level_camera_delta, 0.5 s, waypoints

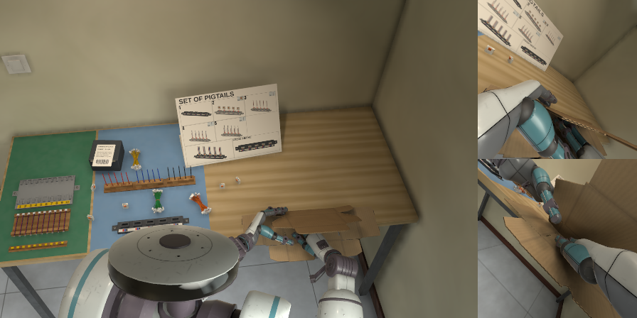R 303 1648 891, 1 96 29, -34 -27 90, 35, tips 72 128 92, 37 177 119, 6 189 126. L 196 1543 936, 96 28 9, 11 -7 -99, 119, tips 21 14 152, 30 -128 154, 6 -131 154. Base. Camera 2403, 1 78 63, 100 -1 0

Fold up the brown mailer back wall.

R501509498492500498486t501500501i501495505m500494506 L512505490497503500489t500500501i500499500m498518502 B500500500
